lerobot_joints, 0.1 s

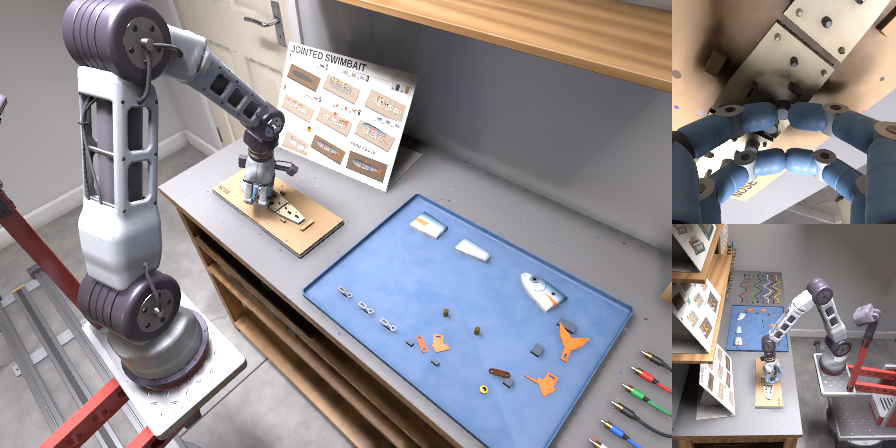R joints -17 22 123 19 42 144, 701 175 35, -14 19 -97, -79 -61 0, 6, tips 19 -11 131, 18 11 131, -18 7 130, -18 -6 130. Torso joints 303. Base. Camera 290 -616 806, 44 54 -72, 70 -71 -9
{"j1.pos": -16.8, "j2.pos": 21.7, "j3.pos": 123.1, "j4.pos": 19.2, "j5.pos": 41.8, "j6.pos": 143.7, "grip.pos": 5, "thumb_x.pos": 18.9, "thumb_y.pos": -11.3, "thumb_z.pos": 131.5, "index_x.pos": 18.4, "index_y.pos": 10.7, "index_z.pos": 130.9, "middle_x.pos": -18.4, "middle_y.pos": 6.8, "middle_z.pos": 129.8, "ring_x.pos": -18.4, "ring_y.pos": -6.0, "ring_z.pos": 130.0, "t1.pos": 303.2, "forward.pos": 0.0, "left.pos": 0.0, "turn_left.pos": 0.0}

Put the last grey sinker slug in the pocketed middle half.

{"j1.pos": -16.8, "j2.pos": 21.3, "j3.pos": 122.9, "j4.pos": 19.0, "j5.pos": 42.4, "j6.pos": 144.0, "grip.pos": 6, "thumb_x.pos": 18.8, "thumb_y.pos": -12.2, "thumb_z.pos": 131.3, "index_x.pos": 18.4, "index_y.pos": 11.6, "index_z.pos": 130.7, "middle_x.pos": -18.4, "middle_y.pos": 7.3, "middle_z.pos": 129.3, "ring_x.pos": -18.4, "ring_y.pos": -6.5, "ring_z.pos": 129.4, "t1.pos": 303.2, "forward.pos": 0.0, "left.pos": 0.0, "turn_left.pos": 0.0}
